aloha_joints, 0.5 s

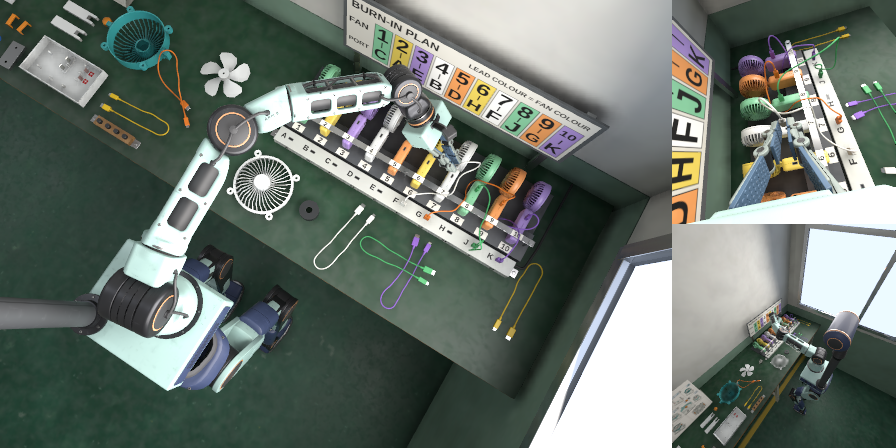R joints -8 79 -68 56 36 55 58, 664 -370 152, 2 -61 -79, -100 -2 -1, 11. Torso joints 373. Base. Camera 203 -339 1232, 16 12 -98, 52 -85 -1
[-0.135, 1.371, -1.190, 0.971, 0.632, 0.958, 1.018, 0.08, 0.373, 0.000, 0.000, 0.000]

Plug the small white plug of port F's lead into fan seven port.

[-0.136, 1.416, -1.169, 0.975, 0.641, 0.917, 1.041, 0.00, 0.373, 0.000, 0.000, 0.000]
